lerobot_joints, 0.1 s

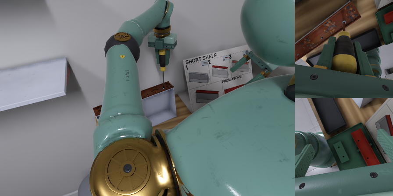R joints 30 62 -13 118 -109 101 -70, 396 -255 1145, 13 65 -75, 98 -20 0, 110. L joints 105 -2 -97 43 -114 115 -30, 568 16 1183, -1 -1 -100, -60 -80 2, 29. Torso joints 427. Base. Camera -80 230 1568, 74 -15 -66, -25 -97 -7
{"right_j1.pos": 30.2, "right_j2.pos": 62.4, "right_j3.pos": -13.0, "right_j4.pos": 118.2, "right_j5.pos": -108.8, "right_j6.pos": 100.6, "right_j7.pos": -70.4, "right_grip.pos": 100, "left_j1.pos": 105.2, "left_j2.pos": -2.3, "left_j3.pos": -97.1, "left_j4.pos": 42.7, "left_j5.pos": -113.6, "left_j6.pos": 114.7, "left_j7.pos": -30.0, "left_grip.pos": 26, "t1.pos": 426.9, "forward.pos": 0.0, "left.pos": 0.0, "turn_left.pos": 0.0}

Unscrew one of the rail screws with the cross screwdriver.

{"right_j1.pos": 30.3, "right_j2.pos": 62.4, "right_j3.pos": -13.1, "right_j4.pos": 118.1, "right_j5.pos": -108.8, "right_j6.pos": 100.6, "right_j7.pos": -70.5, "right_grip.pos": 100, "left_j1.pos": 104.3, "left_j2.pos": -2.1, "left_j3.pos": -95.5, "left_j4.pos": 42.7, "left_j5.pos": -115.7, "left_j6.pos": 115.4, "left_j7.pos": -0.4, "left_grip.pos": 0, "t1.pos": 426.8, "forward.pos": 0.0, "left.pos": 0.1, "turn_left.pos": 0.0}
